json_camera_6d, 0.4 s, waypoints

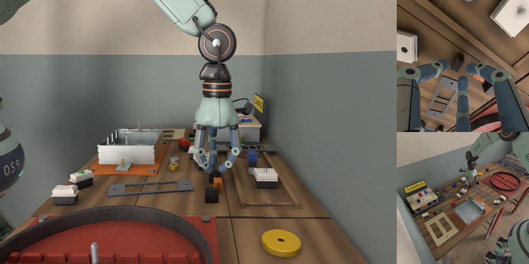R 37 71 648, -1 97 24, 9 24 -97, 26, tips 0 -33 147, 13 7 146, -13 8 147. Base. Camera 271, 0 -97 -24
{"arm": {"position": [0.037, 0.071, 0.648], "rotation": [0.996, -0.015, 0.091, 0.092, 0.239, -0.967], "gripper": 0.026, "thumb": [0.000, -0.033, 0.147], "index": [0.013, 0.007, 0.146], "middle": [-0.013, 0.008, 0.147]}, "base": [0.000, 0.000, 0.000]}

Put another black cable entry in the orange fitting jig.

{"arm": {"position": [0.037, 0.089, 0.655], "rotation": [0.994, -0.020, 0.107, 0.108, 0.239, -0.965], "gripper": 0.026, "thumb": [0.000, -0.032, 0.147], "index": [0.013, 0.007, 0.146], "middle": [-0.013, 0.008, 0.147]}, "base": [0.000, 0.000, 0.000]}
